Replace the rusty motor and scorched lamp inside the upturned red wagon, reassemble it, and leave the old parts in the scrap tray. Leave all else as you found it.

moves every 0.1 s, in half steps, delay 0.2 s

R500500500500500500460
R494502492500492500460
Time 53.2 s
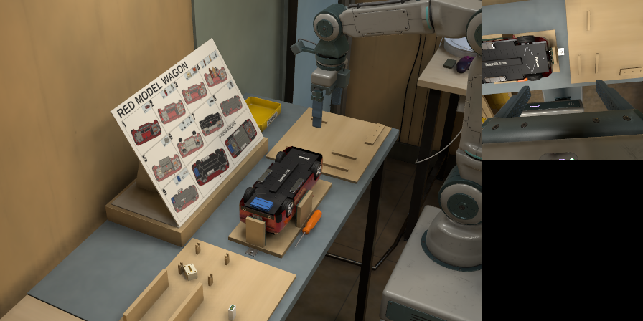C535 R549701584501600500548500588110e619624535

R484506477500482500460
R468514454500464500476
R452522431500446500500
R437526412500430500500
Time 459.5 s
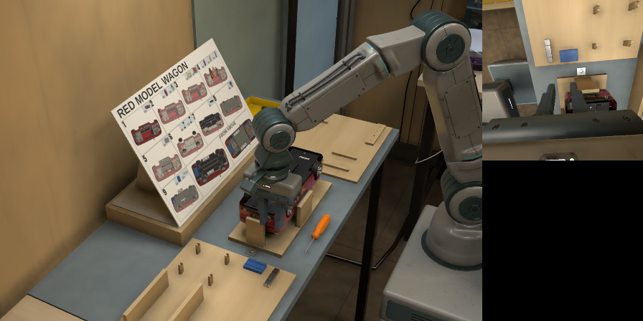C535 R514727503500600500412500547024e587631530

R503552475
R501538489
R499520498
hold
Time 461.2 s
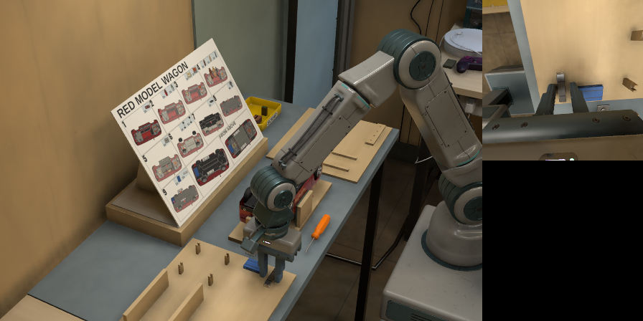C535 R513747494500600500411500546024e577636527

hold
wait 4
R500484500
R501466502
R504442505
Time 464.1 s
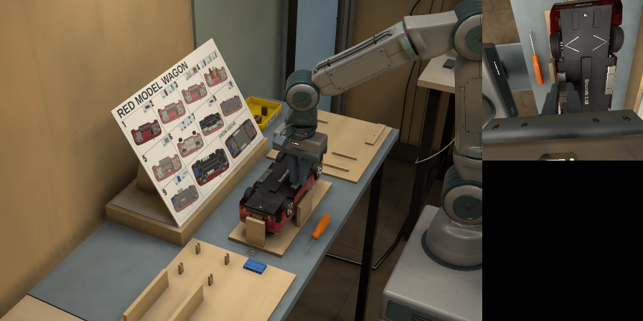C535 R530721544500600500412500548012e609625535

R497514500
R500512500
R498514501
R497516503
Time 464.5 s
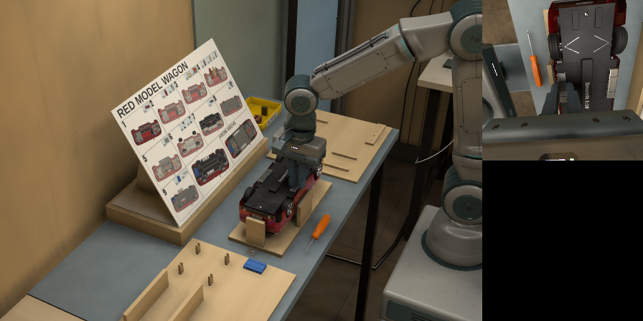C535 R529724544500600500412500548012e607625535

R497518503
R497520503
hold
hold
R498510501
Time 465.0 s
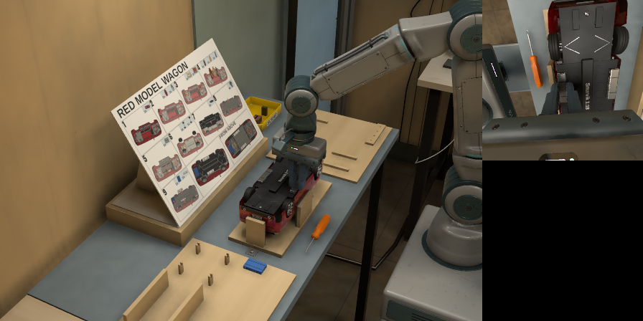C535 R529724544500600500412500548012e607625535

R500502500
hold
R501502502501500502512
hold
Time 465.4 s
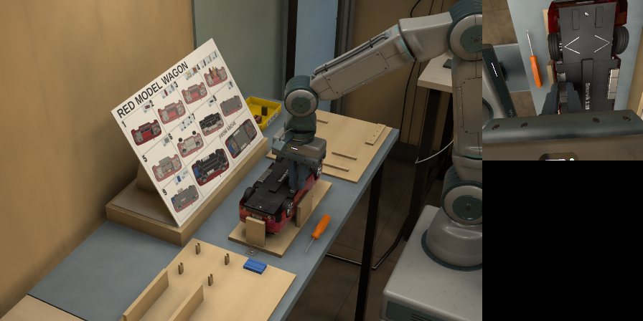C535 R529724544500600500412500548012e607625535

hold
hold
hold
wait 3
R499484498
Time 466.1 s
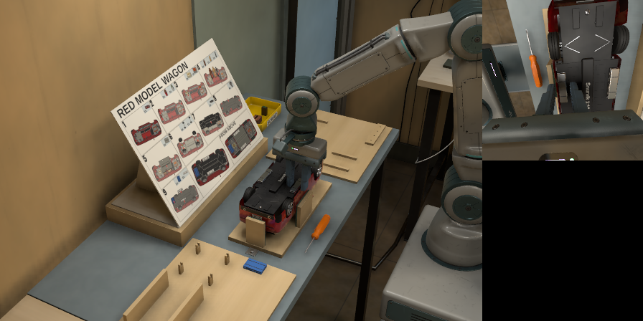C535 R529725544499600500412499548024e608625535

R497472497499500498500
R493472485
R482480471499500498531
R468490448
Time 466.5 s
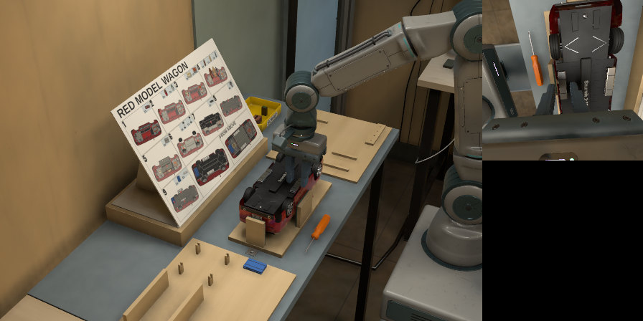C535 R529720543500600500412500548024e609625535

R456498430
R447502412
R439502400
R439514400
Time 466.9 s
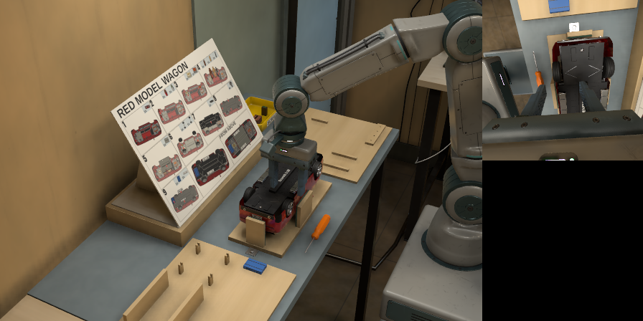C535 R520719529501600499412501548055e601626534

R446530408501498502500
R456556423
R464574439
R474578459
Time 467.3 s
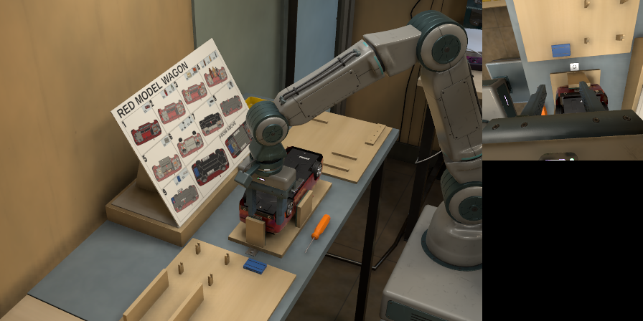C535 R509725509500600501412500547055e586631532

R484568474
R491550486
R496534495
R500518500
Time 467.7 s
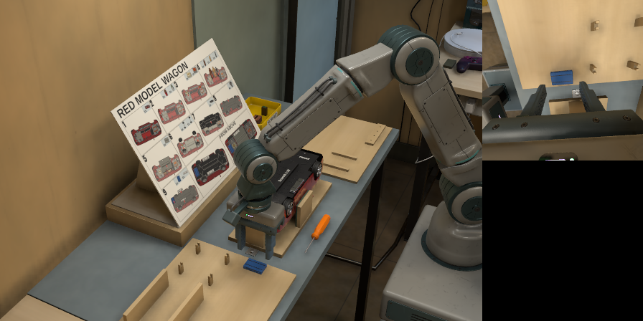C535 R505739503501600500412500547055e577636530

R500506500
hold
hold
R503510500
R504520499500498500500
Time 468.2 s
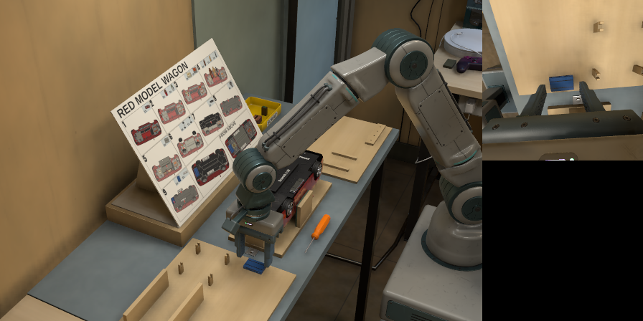C535 R504742503500600500412500547055e575637530

R503522500
R500518500
R500510500
hold
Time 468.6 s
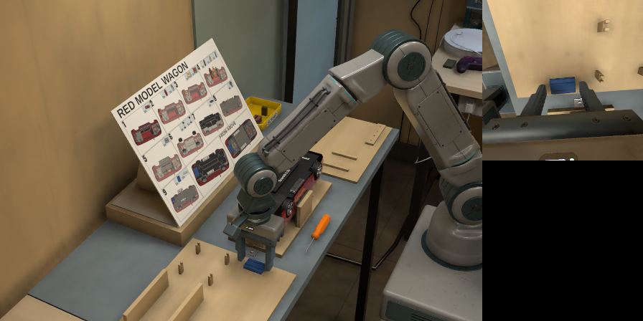C535 R505745503500600500411500546055e573638530

hold
R500500500500500500460
R500500500500500500460
R500500500500500500460
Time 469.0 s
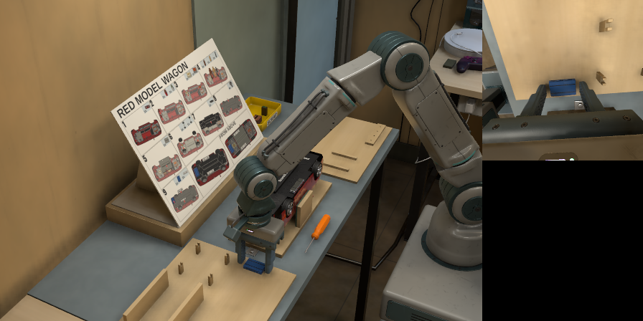C535 R505746502500600500411500546044e573638530

R501500502500500500490
R501500502500500500490
R500500500500500500490
hold
hold
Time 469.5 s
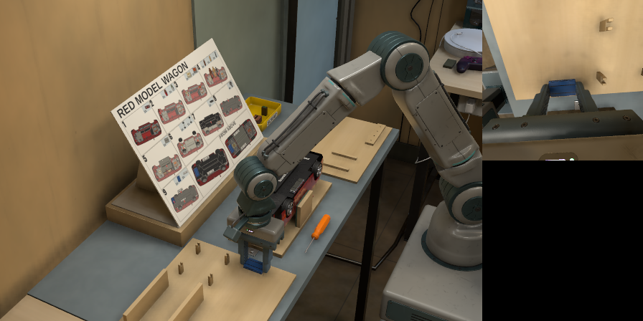C535 R505747503500600500411500546043e573638530

hold
R500484500
R501466502
R502442506
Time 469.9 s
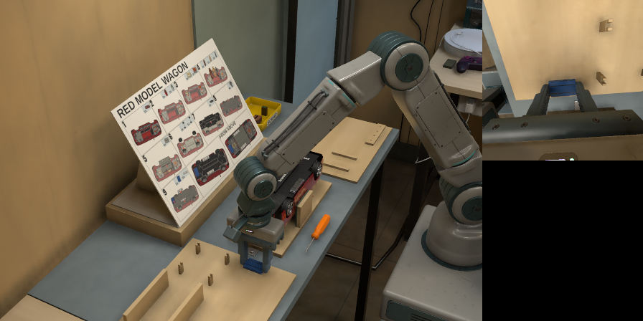C535 R505746502500600500411500546043e573638530

R501424514
R505408532
R509404549
R512422565499502498500
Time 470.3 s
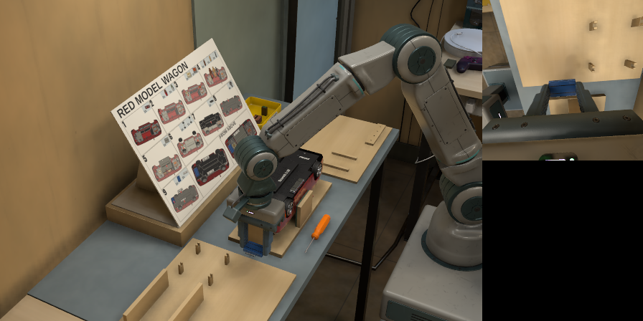C535 R505730506500600500411500546043e581634531

R512448575
R510476576500502500500
R510494569
R508510548
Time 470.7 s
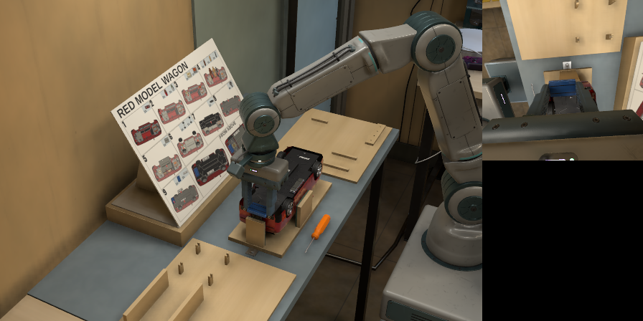C535 R508718521500600499412500547043e590630535

R503516526
R502512509
hold
hold
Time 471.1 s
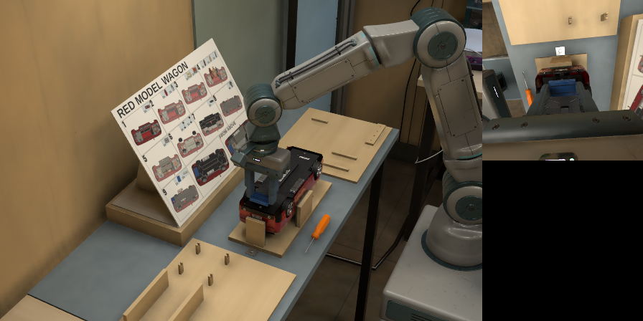C535 R509721527500600500412500547043e591630537

R500500500
R500502500
R499508498500502500500
R499514498
R499516498
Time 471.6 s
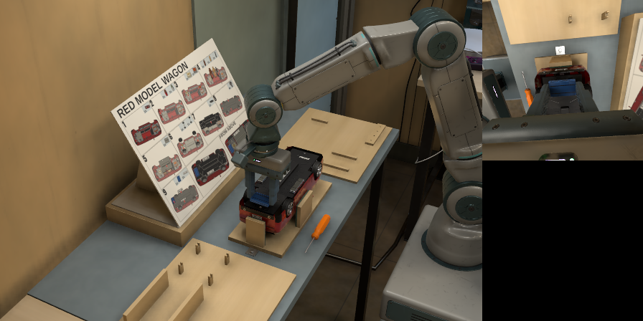C535 R509721527500600500412500548043e590630537

R500514500
R500514500
R500514500
R498516501
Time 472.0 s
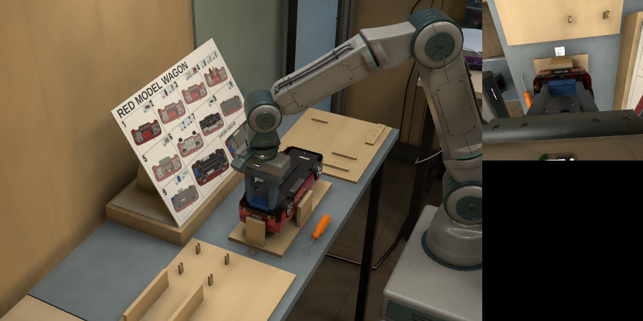C535 R509724527500600500412500548043e589630537

R498522501
hold
hold
R498516501
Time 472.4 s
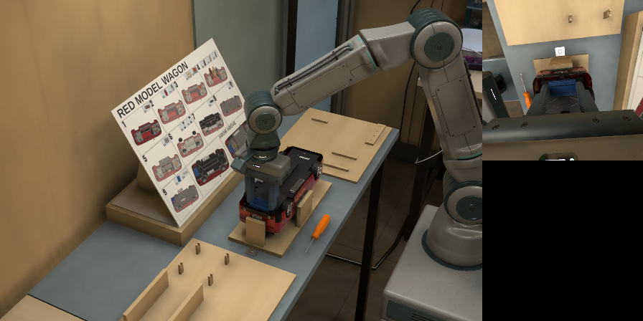C535 R509724527500600500412500548043e589630537

R500510500
R500506500
R500502500
hold
R500502500500500500512
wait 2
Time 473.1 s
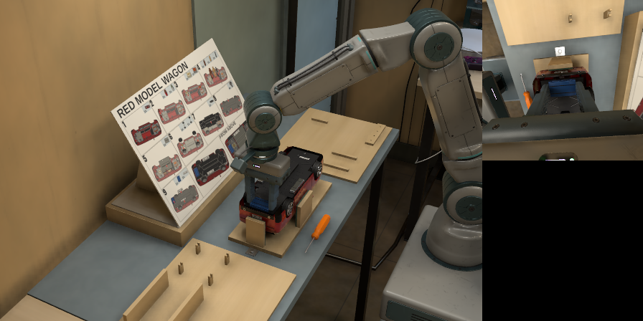C535 R509724527500600500412500548043e589630537

hold
hold
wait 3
R500486500
R500470500
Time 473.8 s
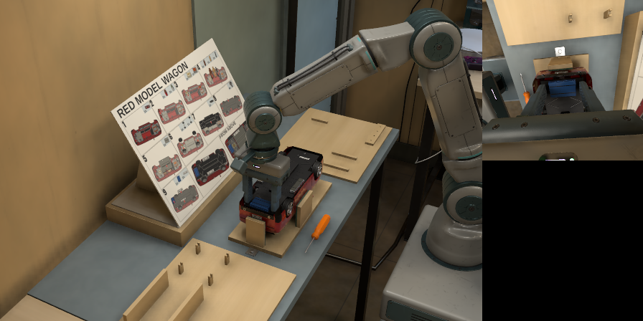C535 R509724527500600500412500548055e589630537

R502450499
R503436497500500500525
R517418492
R531408485
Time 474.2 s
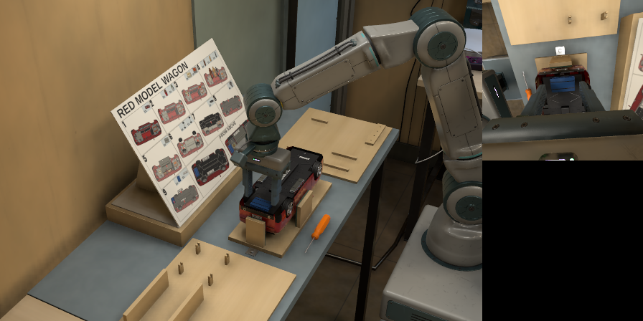C535 R509718527500600500412500548055e591629536

R536410481
R532424482
R523446487
R515464493
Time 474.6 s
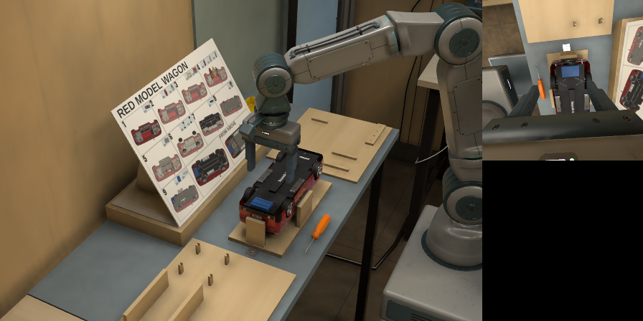C535 R515698524500600500412500548080e602626533

R507484497
hold
R500500500
hold
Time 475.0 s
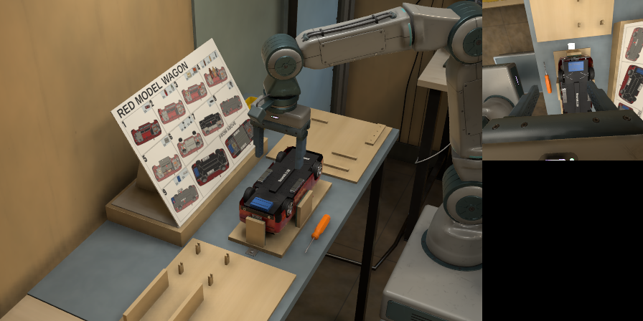C535 R517692522500600500412500548080e605626533

hold
hold
hold
hold
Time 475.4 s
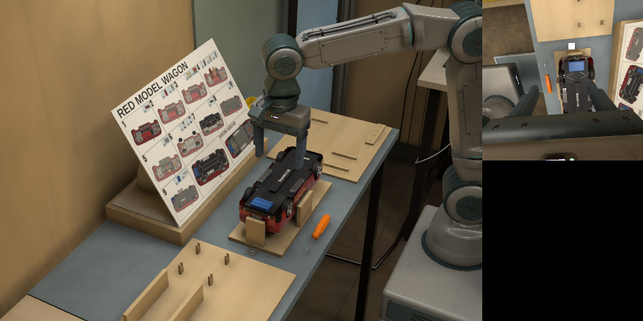C535 R517692522500600500412500548080e605626533

hold
hold
hold
hold
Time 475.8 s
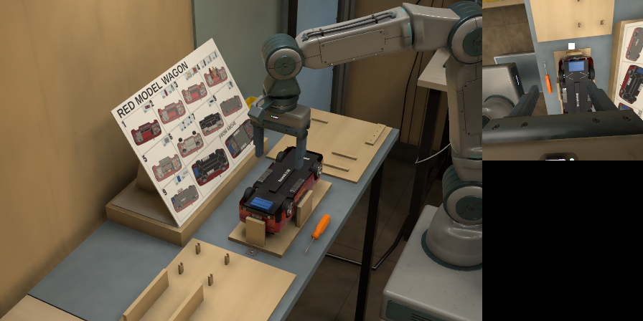C535 R517692522500600500412500548080e605626533

done
